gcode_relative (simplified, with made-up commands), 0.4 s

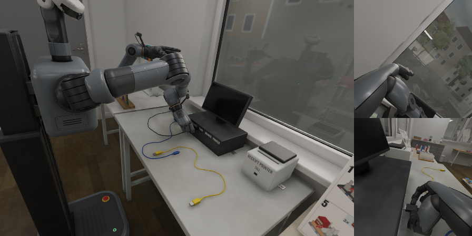R 582 -145 836, 42 -8 -91, -25 -97 -4, 4, tips 16 31 107, 25 58 110, 6 45 63, -14 43 56. L 560 75 1212, 35 -93 -9, -94 -35 -5, 96, tips 17 13 122, 29 -106 123, 6 -107 125, -18 -107 121. Base. Camera 51 -782 1316, 51 74 -44, 85 -52 9

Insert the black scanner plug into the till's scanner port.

T1 G91 G1 X5.4 Y-0.4 Z0.3 A0.0 B0.0 C-0.2 S0.0
